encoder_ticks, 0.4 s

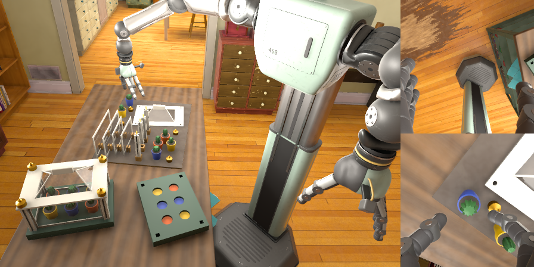R joints 18 86 -49 62 -60 11 -23, 304 -744 98, 0 0 -100, 0 100 0, 54, tips 0 -37 145, 23 103 129, 0 35 146, -23 103 129. L joints 143 61 -139 115 -81 21 -110, 448 381 378, -1 0 -100, 40 -92 -1, 126, tips 0 76 145, 23 -74 147, 0 -74 147, -23 -74 147. Torso joints 925. Base. Camera 931 440 847, -56 -56 -61, -74 67 6
2253,3025,1488,2748,1366,2170,1783,54,0,-37,145,23,103,129,0,35,146,-23,103,129,3680,2738,469,3362,1131,2290,792,126,0,76,145,23,-74,147,0,-74,147,-23,-74,147,925,0,0,2048

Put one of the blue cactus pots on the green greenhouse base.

2251,3023,1487,2750,1369,2169,1785,54,0,-36,145,23,103,128,0,35,146,-23,103,128,3680,2738,469,3362,1131,2290,792,126,0,76,145,23,-74,147,0,-74,147,-23,-74,147,925,0,0,2048
